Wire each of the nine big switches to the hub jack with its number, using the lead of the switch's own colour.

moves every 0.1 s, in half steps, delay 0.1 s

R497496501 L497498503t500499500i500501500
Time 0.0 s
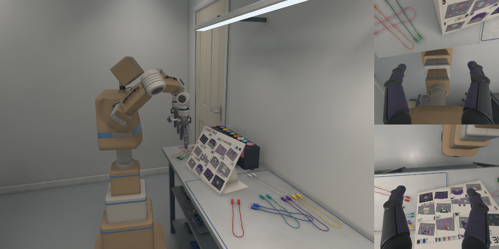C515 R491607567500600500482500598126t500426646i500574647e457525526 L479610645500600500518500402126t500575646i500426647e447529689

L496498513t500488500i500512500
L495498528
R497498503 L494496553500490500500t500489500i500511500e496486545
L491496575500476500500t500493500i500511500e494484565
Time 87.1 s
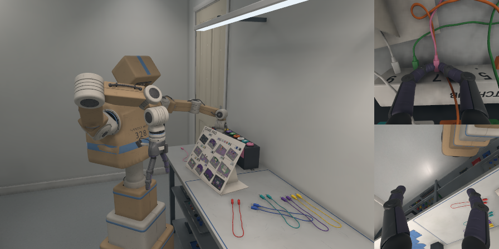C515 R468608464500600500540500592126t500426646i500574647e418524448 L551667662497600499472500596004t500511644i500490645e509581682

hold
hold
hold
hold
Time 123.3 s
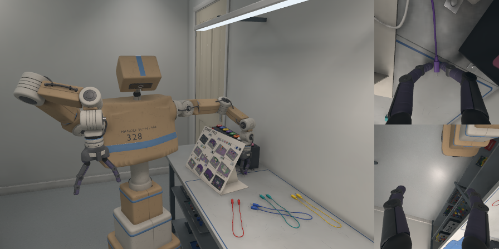C515 R417607449500600500580500560126t500426646i500574647e365524461 L585671610500600501568499574012t500514646i500486647e552572640

Lt500487495i500519492
Lt500475486i500535478
Lt500470481i500541470
Lt500474485i500536476
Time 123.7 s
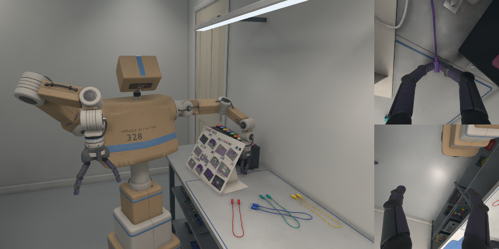C515 R417607449500600500580500560126t500426646i500574647e365524461 L585671610500600501568499574005t500511646i500489646e552572640

Lt500476486i500535477
Li500534478
Lt500477487
L496496501t500474484i500537474
L496484501t500466475i500547459
L498466499t500465474i500548457
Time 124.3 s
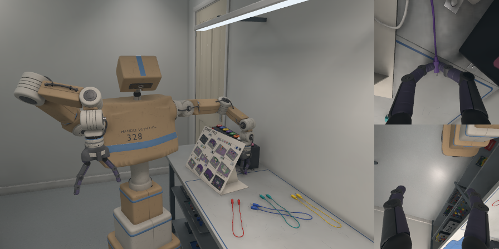C515 R417607449500600500580500560126t500426646i500574647e365524461 L585671610500600501568500574004t500510645i500490646e552572640

L498448499501502498500t500464474i500549457
L496436499i500549456
L494430498502502501500
L496430499503502499500
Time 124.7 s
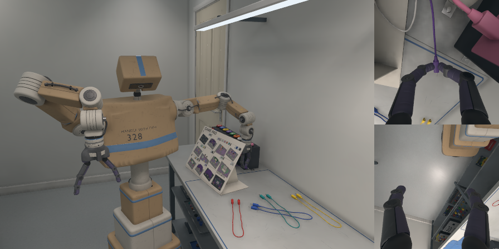C515 R417607449500600500580500560126t500426646i500574647e364524461 L585660609501600501569498573003t500509644i500489645e552564641

L496430501503502499500
L495428503e493452496
L491424508502498501500e487436494
L486420517502494501500e478426495
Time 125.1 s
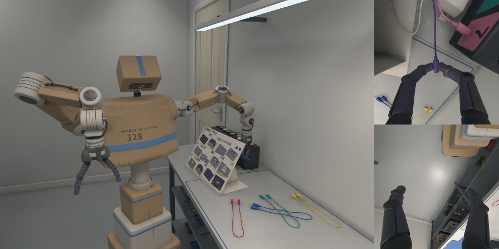C515 R417607449500600500580500560126t500426646i500574647e365524461 L585645609501600503569497572003t500509644i500489645e549554642

L479424533501486504500e468426502
L473434552500480506500e460440513
L473456559499478508500
L474478557498478508500
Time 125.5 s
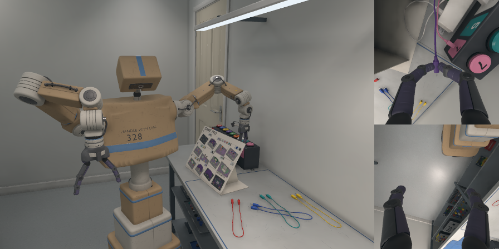C515 R417608449500600500580500560126t500426646i500574647e365524461 L580630618498600504560498580003t500509644i500489645e542538643

L472492562498476508500
L466496575498474508500
L456496591498472506500
L448496603498472506500
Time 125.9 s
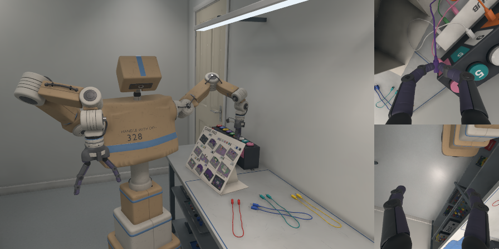C515 R417607449500600500580500560126t500426646i500574647e365524461 L574629633492600500544503590003t500509644i500489645e534535649

L444500610496474505500e441496540
L445502608497478503500
L442502610499482502500
L440502609499482502500
